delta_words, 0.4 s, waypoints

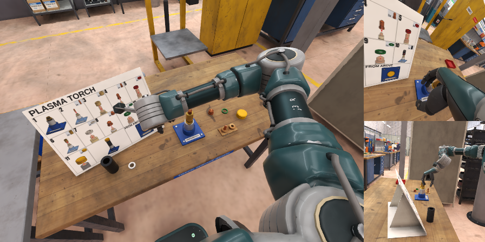R -70 494 358, -1 100 0, 20 0 98, 42, tips 15 19 124, 23 75 125, 6 75 125, -10 40 66, -21 39 59. Base. Head -24 53. Camera 657, 0 80 60, 100 0 0

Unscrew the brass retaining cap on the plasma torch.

R right 70 up 40 away 50 cw 17 close 1t500500500i500499500m500500500r500500500l500500500 B500500500
